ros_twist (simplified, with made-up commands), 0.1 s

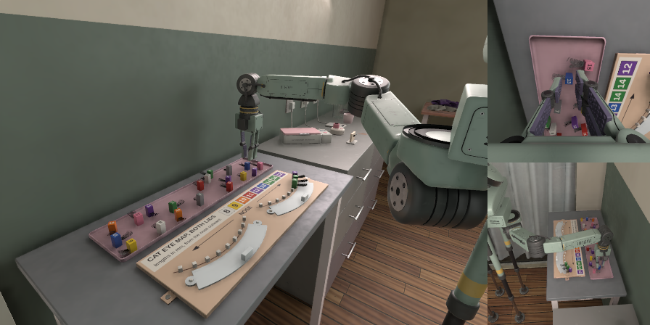R 776 -215 54, 0 -1 -100, -100 -5 0, 24. Base. Camera 243 509 391, 56 -74 -38, -79 -61 1

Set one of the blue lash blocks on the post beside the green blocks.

twist: {linear: {x: 0.000, y: 0.001, z: -0.021}, angular: {x: 0.00, y: 0.00, z: 0.00}}
gripper: {position: 0.024}
cmd_vel: {linear: {x: 0.000, y: 0.000}, angular: {z: 0.00}}
